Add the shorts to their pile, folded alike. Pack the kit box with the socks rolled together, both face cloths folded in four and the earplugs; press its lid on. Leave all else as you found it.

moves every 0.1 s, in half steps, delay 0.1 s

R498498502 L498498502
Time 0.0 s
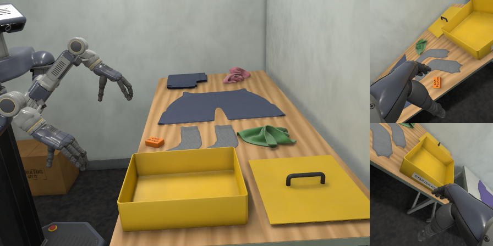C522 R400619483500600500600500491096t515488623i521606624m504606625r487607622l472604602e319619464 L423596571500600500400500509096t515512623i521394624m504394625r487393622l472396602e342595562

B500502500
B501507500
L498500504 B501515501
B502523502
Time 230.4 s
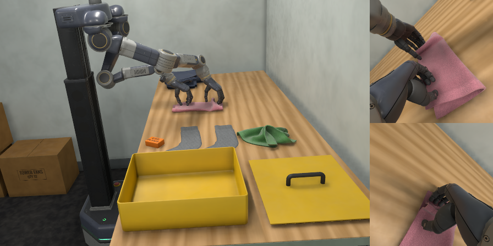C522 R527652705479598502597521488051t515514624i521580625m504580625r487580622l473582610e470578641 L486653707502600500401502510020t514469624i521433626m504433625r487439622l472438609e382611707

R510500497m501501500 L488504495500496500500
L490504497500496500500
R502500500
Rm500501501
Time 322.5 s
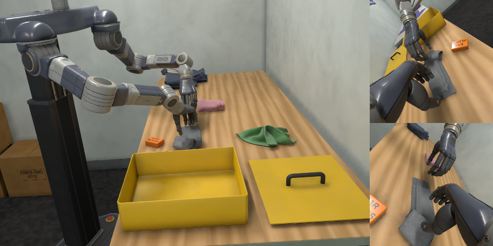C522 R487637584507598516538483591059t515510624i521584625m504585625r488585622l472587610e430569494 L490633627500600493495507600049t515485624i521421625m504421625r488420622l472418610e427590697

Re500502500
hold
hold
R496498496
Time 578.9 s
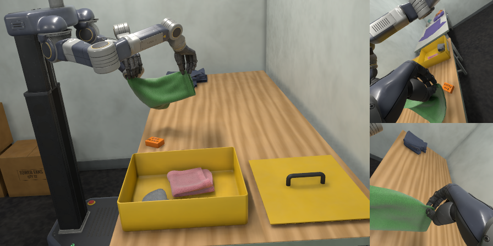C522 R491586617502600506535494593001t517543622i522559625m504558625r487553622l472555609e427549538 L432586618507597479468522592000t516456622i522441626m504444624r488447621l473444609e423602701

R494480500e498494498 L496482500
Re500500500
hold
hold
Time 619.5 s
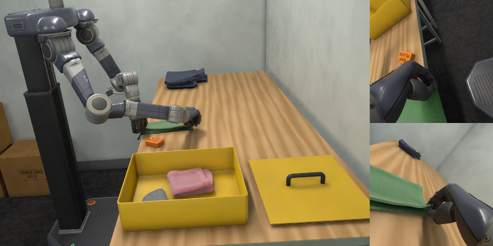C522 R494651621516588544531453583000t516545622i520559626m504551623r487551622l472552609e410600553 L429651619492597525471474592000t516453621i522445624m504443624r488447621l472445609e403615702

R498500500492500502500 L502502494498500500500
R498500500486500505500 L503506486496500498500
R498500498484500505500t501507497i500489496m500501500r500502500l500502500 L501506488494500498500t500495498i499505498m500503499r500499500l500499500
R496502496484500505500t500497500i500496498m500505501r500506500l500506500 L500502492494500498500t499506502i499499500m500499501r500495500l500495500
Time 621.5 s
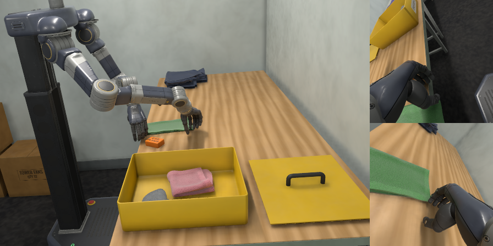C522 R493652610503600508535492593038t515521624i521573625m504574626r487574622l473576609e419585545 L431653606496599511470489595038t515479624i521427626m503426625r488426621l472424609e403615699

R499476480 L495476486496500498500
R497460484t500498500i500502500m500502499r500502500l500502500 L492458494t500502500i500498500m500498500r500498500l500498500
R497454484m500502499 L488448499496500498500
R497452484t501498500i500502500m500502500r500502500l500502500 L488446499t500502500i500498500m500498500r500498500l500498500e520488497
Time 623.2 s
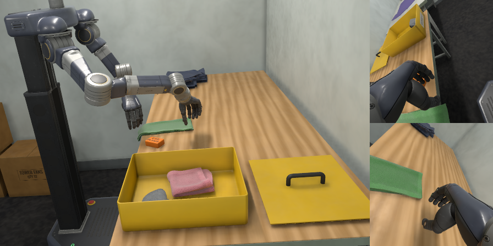C522 R493636602503600507535492593045t515517624i521577625m504577625r487578622l472580609e417577538 L428637602498600507470493595045t515483624i521423626m504423626r488422621l472421609e410611696

R496498502 B473496500
B459494500
B449493500
B443492500
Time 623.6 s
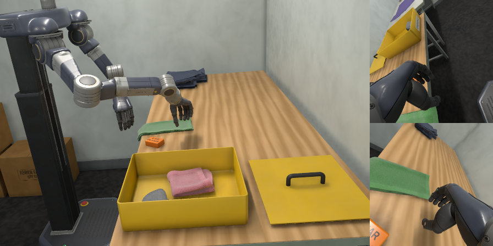C522 R480636600502600507535493593045t515517624i521577625m504577625r487578622l472580609e406577536 L415637601498600506470493595045t515483624i521423626m504423626r488422621l472421609e399612694

B441491500
B444491500
B450492500
B459494500
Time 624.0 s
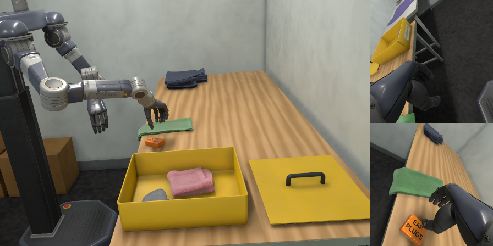C522 R453636596503600507535492593045t515517624i521577625m504577625r487578622l472580609e381577532 L389636597498600507470493595045t515483624i521423626m504423626r488422621l472421609e374612691

L502500504 B470496500
B484498500
hold
hold
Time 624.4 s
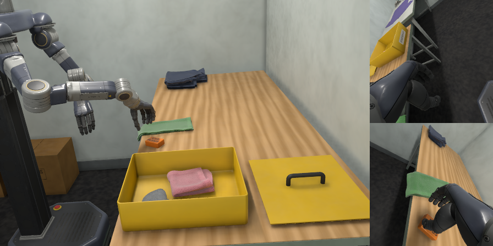C522 R442636595503600507535492593045t515517624i521577625m504577625r487578622l472580609e368577531 L377636596499600507470493595045t515483624i521423626m504423626r488422621l472421609e360612689

hold
hold
hold
hold
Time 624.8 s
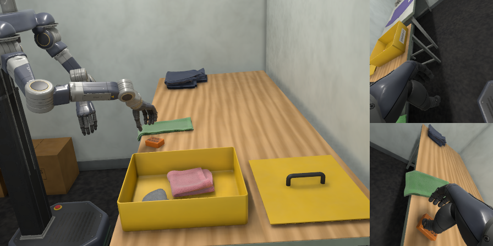C522 R444636595502600507535492593045t515517624i521577625m504577625r487578622l472580609e368577531 L379637596498600507470493595045t515483624i521423626m504423626r488422621l472421609e360612689

hold
hold
hold
hold
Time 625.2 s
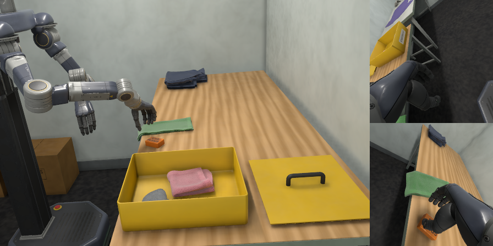C522 R443636595503600507535492593045t515517624i521577625m504577625r487578622l472580609e368577531 L378637596498600507470493595045t515483624i521423626m504423626r488422621l472421609e360612689

R494492502504506500500t500499500i500501500m500501500r500501500l500501500 L501494518496494498500t500501500i500499500m500499500r500499500l500499500
R492486502506510500500t500498500i500502500m500502500l500502500 L508488536492488498500t500502500i500498500r500498500l500498500
R492484504508512500500r500501500 L511486543490484499500m500499500
R492484506508514500500t500498500i500502500r500502500 L513486545490484499500m500498500l500498500
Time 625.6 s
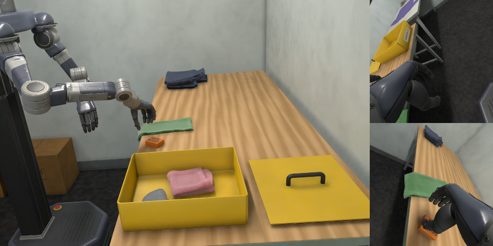C522 R442635595503599510540489591048t515515624i521578625m504579625r487579622l472581609e366577530 L380635600499600502464497593048t514485624i521422626m504422626r488421621l472419609e356614692

R492484506508516500500m500501500l500501500 L515488545490484499500i500499500
R492484506508516500500t500498500m500502500r500502500l500502500 L517486545490482499500t501502500i500498500r500499500
R490484507510516499500i500501500 L519484543490482499500
R488484509510516499500t500498500i500502500r500502500l500502500 L521484545490482499500m500499500r500498500l500499500
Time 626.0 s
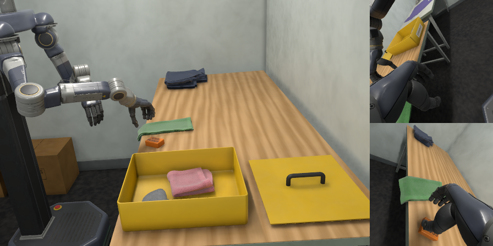C522 R441631597505599516550484585051t515514624i521580625m504580625r487581622l472583609e362578527 L384632610500600494452505588051t515486624i521420626m504420626r488420621l472418609e342618696

R490482509510516499500l500501500 L521486545490480499500t500501500i500499500
R491482511510516501500t500498500i500502500m500502500r500502500l500501500e483498489 L521486545488480499500t500502500i500498500m500498500r500498500l500498500
R489484511510516501500e483498489 L523484543488480499500
R489484511510516499500t500498500i500502500m500502500r500502500l500502500e481502489 L524484541488480499500t500502500i500498500m500498500r500498500l500498500
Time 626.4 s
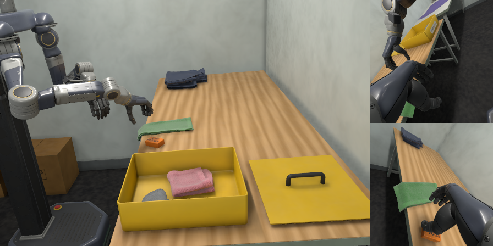C522 R439628599507597523560478576055t515512624i521582625m504582625r487583622l472584609e357579524 L389629619502599485440513579054t515488624i521418626m504419626r487418621l472416609e326621694

R489484511512518499500e481504491 L524486541488478497500
R489484511512518499500t500498500i500502500m500502500r500502500l500502500 L526484539488478497500t500502500i500498500m500498500r500498500l501498500
R489482513510518499500 L526484537488480499500i500499500
R489484513510518499500t500498500i500502500 L526484535488480499500t500502500i500498500m500498500r500498500
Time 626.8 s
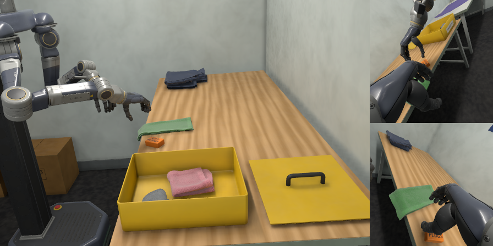C522 R437624601511595530570471565059t515510624i521584625m504584625r487585622l472587609e353580522 L395625627507597476428521566058t515490624i521416626m504417626r487416621l472413609e315621687

R489486513510518495500r500501500 L528486532488478497500i500499500
R487486515510518493500m500502500r500501500l500501500 L528486528488478493500t500502500i500499500m500498500l500499500
R487484517512516493500 L528486526487480491500t500501500i500499500r500499500
R485486519512516493500t500499500i500501500r500502500 L530484526487480491500t500501500r500498500l500499500
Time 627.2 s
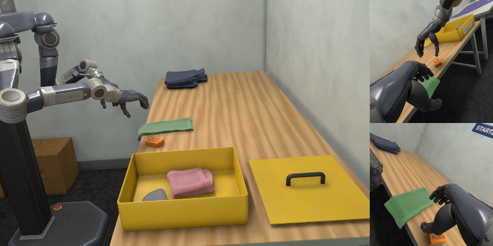C522 R436621604518592536577464553062t515508624i521585625m504585625r487586622l472588609e348580520 L402622633515594469420530552061t515491624i521415626m504415626r487415621l473412609e311621683

R487486519510516491500l501501500 L531484524489480489500t500501500i500499500r500499500l500499500
R487486519510516491500t500498500i500502500m501501500 L531486524489480489500t500502500i500498500m500499500r500499500l500499500e487494481
R487488519510516493500 L533488522489482489500e491496482
R487488521510516493500m500501500r500501500l500501500 L533488518489482491500m500498500r500498500l500499500
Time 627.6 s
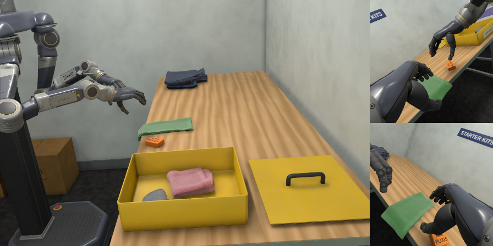C522 R433618608528587540580456540064t515507624i521587625m504587625r487587622l473589609e341590524 L409619638527589464416540536064t515493624i521414626m504414625r487413621l473411609e307620679

R489488521510516493500m500501500 L533488518489482491500t500501500
R489488519508516494500t500499500i500501500m500501500r500501500l500501500 L533488516489482489500t500501500i500499500l500499500
R487492519508514494500m500501500 L533488514489484491500t500501500m500499500
R487492521508514494500t500498500i500501500m500501500r500501500l500501500 L533488512489484491500t500502500i500498500m500499500r500499500l500498499
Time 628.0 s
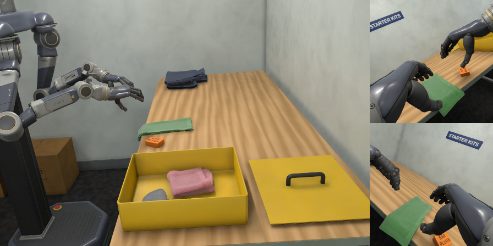C522 R431615612537582542582449526066t515506624i521588625m504588625r487588622l473590609e332604535 L418616642538584461415548521066t515494624i521413626m504412625r487412621l473411609e307619677

R489492521508514494500m500501500 L533490510489484491500
R489490519508514494500i500501500m500501500r500501500 L531490508491484490500m500499500r500499500
R489492519508512496500m500501500 L531490508492486492500
R491492519506510496500 L528490506492486492500
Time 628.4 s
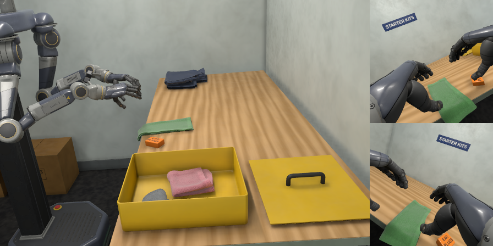C522 R430614616546578543582444514069t515505624i521589625m504589625r487589622l472591609e323614549 L426614644548578461417555508069t515495624i521411626m504411625r487411621l472409608e309620679

R495494512504506496500 L516496503
R496496504
hold
hold
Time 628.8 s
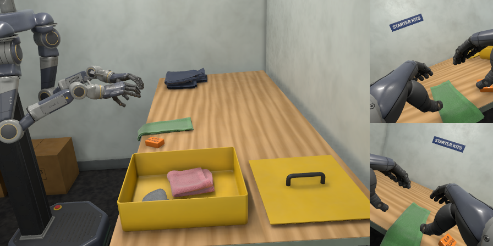C522 R429613618549576543581442509069t515505624i521589625m504589625r487589622l472591609e319617557 L429613644552576461418557502069t515495624i521411626m504411625r487411621l472409608e312621681

hold
hold
R498504500 L498502502
R498514500e502512498 L498512500e498514496
R498526500e504530498 L498526500e500530498
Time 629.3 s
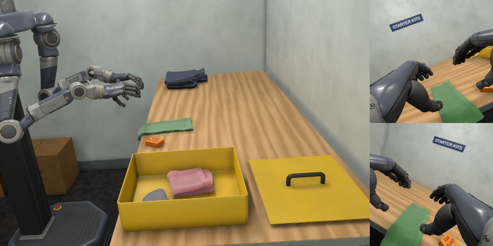C522 R429613618549576543581442510069t515505624i521589625m504589625r487589622l472591609e319617556 L429613644552576461418557502069t515495624i521411626m504411625r487411621l472409608e311621681

R498540500e502540500 L498540500e498540498
R498548500e498540498 L498548502e494540496
R498548502e498540498 L498548502e494540496
R496542502e500540500 L498542500e498540500
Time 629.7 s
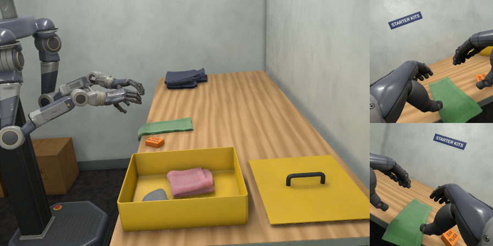C522 R429622618549576543581443510069t515505624i521589625m504589625r487589622l472591609e319625556 L429622644552576461418557502069t515495624i521411626m504411625r487411621l472409608e311628680

R496538500e500540500 L498538500e500540502
R498536500e502540500 L498536500e500540502
R498538500e502540500 L498538500e500540500
R498540500e500540500 L498540502e498540500
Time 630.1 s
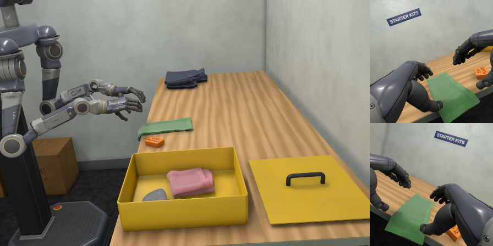C522 R429631618549576543581442509069t515505624i521589625m504589625r487589622l472591609e319633556 L429631644552576461418557502069t515495624i521411626m504411625r487411621l472409608e310637679

R498538500e502540502 L498538502e500540502
R498538500e502540502 L498536500e500540502
R498532500e502540502 L498532500e502540504
R498522500e506538502 L498522502e507540510
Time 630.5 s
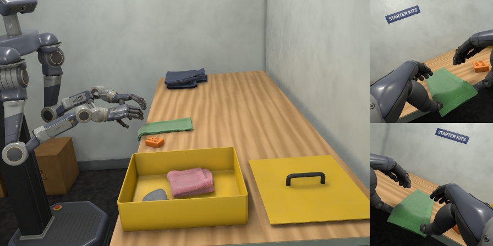C522 R429640618549576543581443510069t515505624i521589625m504589625r487589622l472591609e319642556 L429640644552576461418557502069t515495624i521411626m504411625r487411621l472409608e310646679

Re506522502 L498508502e506522508
Le502506504
hold
hold
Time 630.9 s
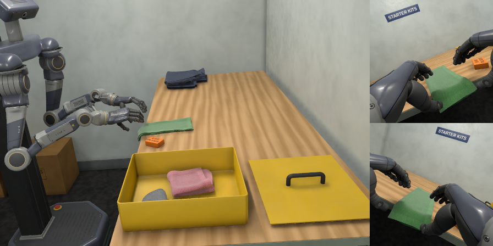C522 R429642618549576543581442510069t515505624i521589625m504589625r487589622l472591609e320647556 L429643644552576461418557502069t515495624i521411626m504411625r487411621l472409608e312651681

R498500500 L498500498500500498500t500501500i500499500m500499500r500499500l500499500
R498496502500500496500t500499500i500501500m500501500r500501500l500501500 L496496496500498494500
R496490502502500492500t500498500i500502500m500502500r500502500l500502499 L494492496499498490500t500502500i500498500m500498500r500498500l500499500
R496486500503498488500 L494488494499498488500
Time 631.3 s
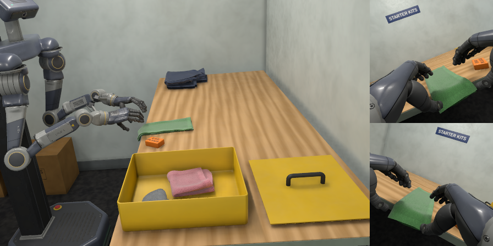C522 R429642618549575543581442510070t515504624i521589625m504589625r487589622l472592608e319647556 L429642644554575461419559502070t515496624i521410626m504410625r487410621l472408608e310650679

R498484500503498486500t500498500i500502500m500502500r500502500l500502499 L494486494499498486500t500502500m500498500r500498500l500499500
R498484502501498486500 L494486492499498486500
R498484502501498486500t500498500i500502500m500502500r501502500l499504498 L494486494499498486500t500502500i500498500m500498500r500498500l500498499
R498484500503500486500 L494486494499496486500m500499500
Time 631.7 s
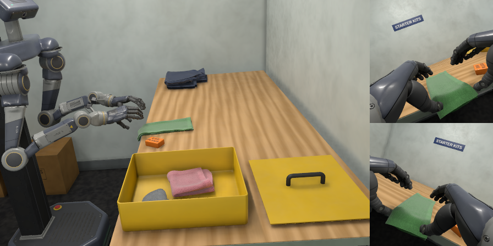C522 R429639618556569545574434509074t515502624i521591625m504591625r487592622l473590609e318646554 L428639642561569462425566500074t515498624i521409626m504408625r487408621l472408608e306649676

R496486502503498488500t500498500r500502500l499505498 L494486492499496486500m500499500
R496486502501498488500m500501500 L494488492499498488500t500501500m500499500
R498488502501500488500 L494490496499498490500
L496494498
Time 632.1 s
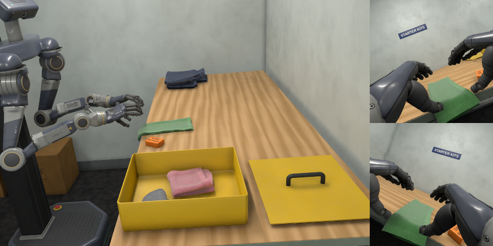C522 R429635619562563547567427509077t515500624i521593625m504593625r487594622l473592608e316646553 L427636641569563463432574499077t515499624i522407626m504407625r487407621l473408608e302648674

L498498500500500496500
hold
R498498500
hold
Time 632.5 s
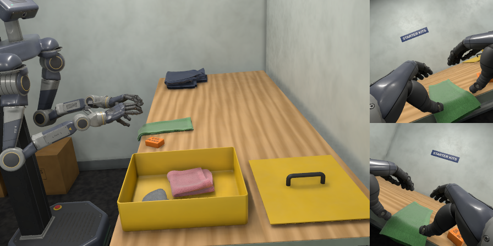C522 R429635619564561547565425508078t515500624i521593625m504593625r487594622l473592608e315646554 L427635641571560463435576498078t515500624i522407626m504407625r487407621l473408608e301648674

hold
L498496500
R498498500
L500498500
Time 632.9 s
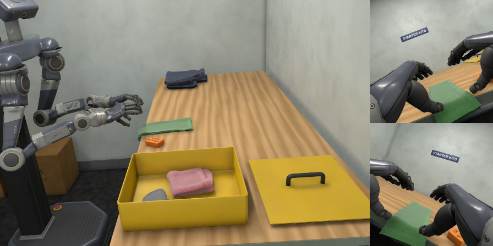C522 R429634619564561547565425508078t515500624i521593625m504593625r487594622l473592608e315646554 L427635640571560463435576498078t515500624i522407626m504407625r487407621l473408608e302648674

hold
L498500500
hold
R498504500 L498502500
R498514500e502514496 L498514502e502516500
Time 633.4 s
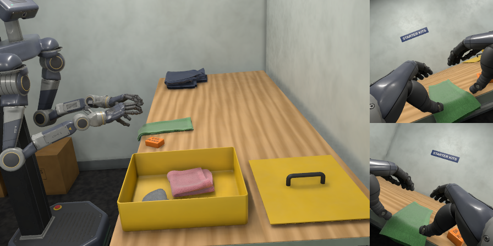C522 R429634618564561547565425508078t515500624i521593625m504593625r487594622l473592608e315646554 L427635640571560463435576498078t515500624i522407626m504407625r487407621l473408608e302648674

R498530500e504532496 L498530502e502534500
R498542502e502542498 L498542500e500544502
R498550502e498542500 L498550500e498542504
R498550502e498540500 L498550502e498540504
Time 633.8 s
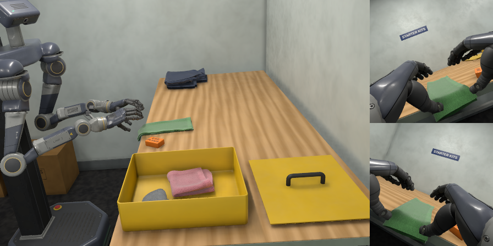C522 R429642619564561547565425508078t515500624i521593625m504593625r487594622l473592608e315652553 L427643640571560463435576498078t515500624i522407626m504407625r487407621l473408608e302654674

R498542500e500540500 L498540502e500540500
R498538500e500540500 L498538502e502540500
R498538500e500540500 L498538500e500540500
R498536500e500540500 L498538500e502540500
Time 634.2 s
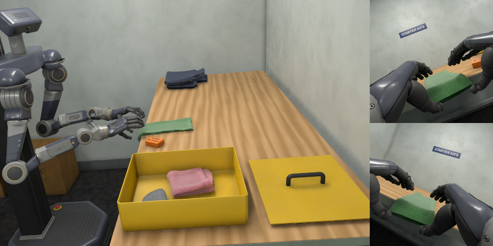C522 R429652618564561547565425508078t515500624i521593625m504593625r487594622l473592608e315661553 L427653640571560463435576498078t515500624i522407626m504407625r487407621l473408608e301662675

R498536500e502540500 L498536502e502540498
R498528502e504542500 L498530502e504540496
R498514502e504528500 L498514500e504528496
Re502510500 L498502500
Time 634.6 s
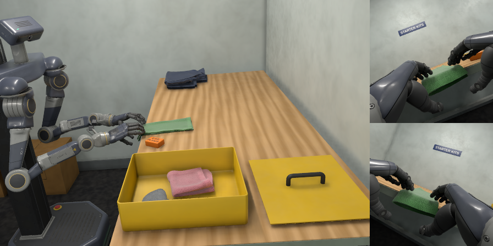C522 R429659619564561547565425508078t515500624i521593625m504593625r487594622l473592608e315670553 L427660640571560463435576498078t515500624i522407626m504407625r487407621l473408608e302671674

hold
hold
hold
R512500499 L512500501
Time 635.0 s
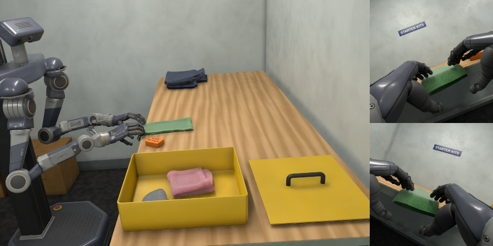C522 R429659619564561547565425508078t515500624i521593625m504593625r487594622l473592608e316671553 L427660640571560463435576498078t515500624i522407626m504407625r487407621l473408608e302673674

R526500500500498500500 L526500500
R530500502 L532502502
R530500500 L532502502
R528500500500500498500 L530498500498502500500
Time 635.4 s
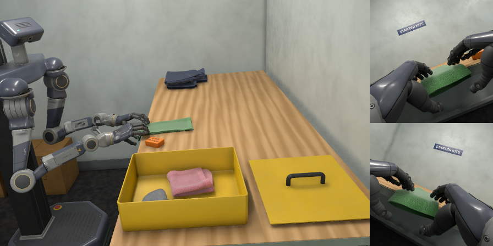C522 R435659619563561548566425509078t515500624i521593625m504593625r487594622l473592608e321671552 L433660640571560463435576498078t515500624i522407626m504407625r487407621l473408608e307674676

R526498500t500502500i500499500m500499500r500498500l500501500 L526498500r500502500l500499500
Rt500507500i500496500m500498500 L512500503500500500500t500494501i499502500m500501500r500505500l500502501
R500496500t500504500i500497500m500496500r500498500l500499500 L498496502t500497500m500503500r500503500l499500500
R492494500t500505500i500497500m500498500r500497500l500499500 L490492499500500500500t500497500i500501500m500501500r500503500l500502501
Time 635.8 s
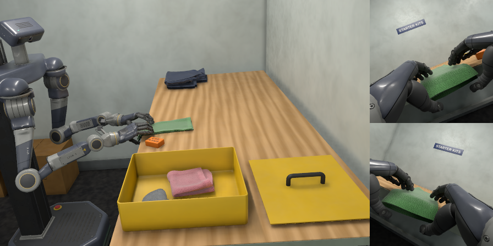C522 R439660619563561548565425509072t515504624i521590625m504592625r487592622l473593608e326670552 L438660641570560463434575498074t515497625i521408626m504407625r487410621l473409608e314676680

R492494500t501510500i500493500m500496500r500494500l500496501 L490492501t501491500i500504500m500503500r500503500
R492494500t500501500i500498500m500499500r500494500l500496501 L490492501t501482499i500509500m500505499r500503500l500502500
R490494501t500506500i500495500m500497500r500493500l500494501 L488492501t501480499i500511500m500507500r500503500l500503500
R488492501t500501500m500497500r500498500 L486492501t501483497i500512499m500509499r500507500l500506500
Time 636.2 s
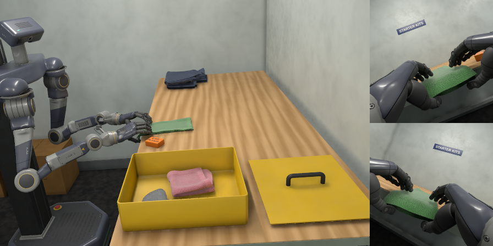C522 R438658619564560548565425509062t515510624i521586625m504589625r487586622l473588609e325670552 L436659640570561463434575498055t516484624i521415626m504412625r487413621l473412609e313676679

R488492499t500504500i500494500m500495500r500495500l500495500 L486492501t500486497i500512499m500511499r500510500l500509500
R490492501m500495500 L488492501i500510499m500511499r500512500l500510500
R492494500t500504500i500495500m500495500r500495500l500496500 L490492501t500497500r500510500l500509500
R492494500t500504500i500496500m500495500r500496500l500497500 L492494500t500502501m500505500r500508500l500508500
